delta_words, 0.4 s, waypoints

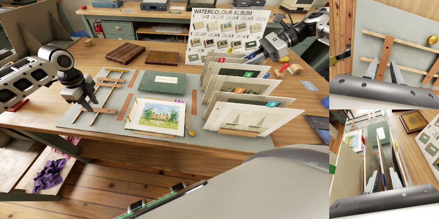R 342 271 471, -70 71 9, 13 0 99, 30. L -307 383 321, 0 100 0, 11 0 99, 34. Base. Head -20 52. Camera 434, 0 79 62, 100 0 0

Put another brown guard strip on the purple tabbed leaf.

L down 20 B500500500
